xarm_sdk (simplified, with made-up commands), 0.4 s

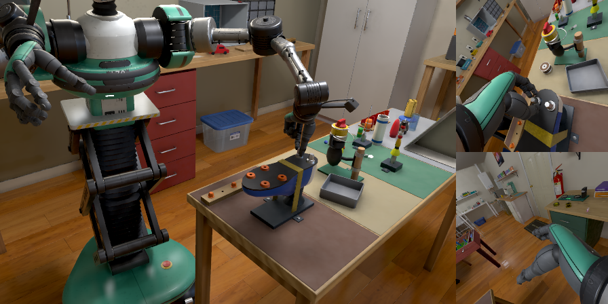R 527 -187 409, 63 56 -54, 70 -72 6, 96, tips 15 -12 123, 21 106 124, 4 106 125, -13 107 122, -28 104 102. L 491 396 171, -1 0 -100, 80 -60 0, 21, tips 15 -29 125, 24 -64 126, 6 -65 125, -9 -40 66, -21 -39 59. Base. Camera 1135 -254 614, -75 47 -46, 51 86 5
right.set_servo_cartesian([526.9, -187.3, 409.0, 173.3, -57.4, 49.9])
right.set_gripper_position(850)
right.move_thumb(15.0, -12.0, 123.1)
right.move_index(21.1, 105.6, 124.2)
right.move_middle(4.0, 106.3, 125.3)
right.move_ring(-12.5, 106.7, 121.6)
right.move_little(-28.1, 104.4, 102.2)
left.set_servo_cartesian([490.8, 395.7, 171.1, -179.8, 0.3, 53.4])
left.set_gripper_position(186)
left.move_thumb(15.0, -28.7, 124.5)
left.move_index(23.8, -64.5, 125.6)
left.move_middle(6.1, -65.0, 125.5)
left.move_ring(-9.4, -39.8, 65.9)
left.move_little(-20.9, -38.9, 59.3)
base.move(0.0, 0.0, 0.0)

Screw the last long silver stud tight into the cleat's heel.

right.set_servo_cartesian([526.8, -187.3, 408.8, 173.3, -57.4, 49.8])
left.set_servo_cartesian([490.6, 395.9, 170.7, -179.7, 0.3, 52.0])
left.set_gripper_position(79)
left.move_thumb(15.0, -34.7, 124.5)
left.move_index(23.9, -57.5, 125.7)
left.move_middle(6.1, -58.5, 125.6)
left.move_ring(-9.5, -39.9, 65.9)
left.move_little(-20.7, -38.8, 59.3)
base.move(-0.1, 0.1, 0.0)
